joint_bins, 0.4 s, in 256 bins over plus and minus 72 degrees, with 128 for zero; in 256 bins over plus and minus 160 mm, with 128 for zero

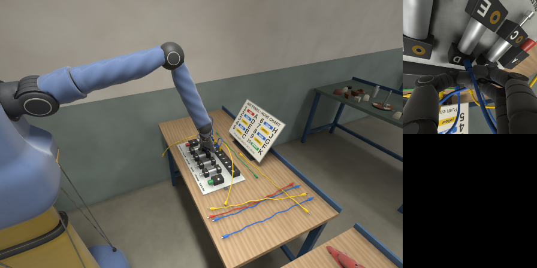R joints 17 105 -111 89 31 -1 67, 153 -1036 922, 45 -28 -85, 85 42 31, 0, tips 0 -8 156, 15 13 159, -15 0 157. Torso joints 924. Base. Camera -889 -530 1847, 75 -33 -57, -42 -91 -2

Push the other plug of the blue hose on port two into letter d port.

128 129 129 130 127 128 127 0 128 129 127 128 127 127 128 127 127 128 128 128 128
